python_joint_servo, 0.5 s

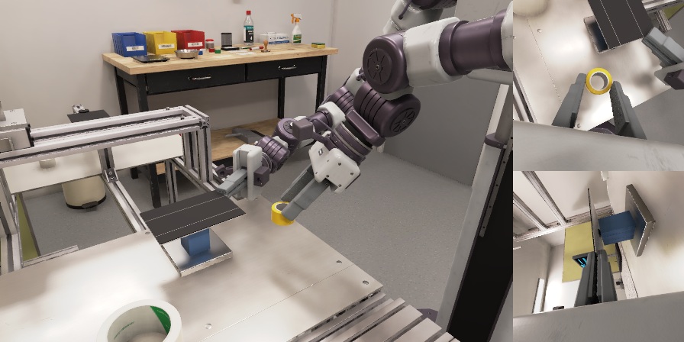R joints -1 32 -7 90 -19 16 118, 581 -250 83, 87 50 0, 0 0 -100, 2. L joints 85 4 -106 102 -52 -41 143, 522 -121 101, 50 -36 -79, -57 -82 0, 39. Torso joints 752. Camera 850 294 419, -49 -76 -43, -84 54 0
right.servo_j([-0.022, 0.564, -0.121, 1.572, -0.323, 0.286, 2.061])
right.gripper.move(0.002)
left.servo_j([1.482, 0.067, -1.855, 1.774, -0.910, -0.715, 2.487])
left.gripper.move(0.039)
torso.move(0.752)

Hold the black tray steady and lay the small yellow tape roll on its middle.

right.servo_j([-0.023, 0.563, -0.121, 1.574, -0.323, 0.287, 2.060])
right.gripper.move(0.000)
left.servo_j([1.528, -0.116, -1.813, 1.300, -0.839, -0.447, 2.276])
left.gripper.move(0.000)
